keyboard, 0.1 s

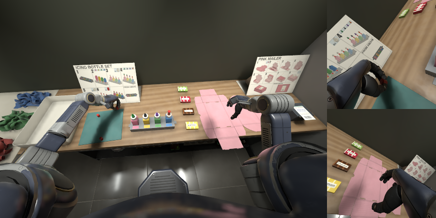R 370 492 333, 0 100 0, 18 0 98, 68, tips 15 5 124, 24 88 125, 7 88 125, -10 41 66, -22 39 59. L -334 631 456, 0 100 0, -40 0 -92, 10, tips 15 -34 124, 24 -57 125, 7 -60 126, -10 -40 61, -21 -39 55. Base. Camera 709, 0 82 57, 100 0 0

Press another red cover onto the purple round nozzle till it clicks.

R> x1 L> d18 r12 s6 x10 thumb 0 -2 -1
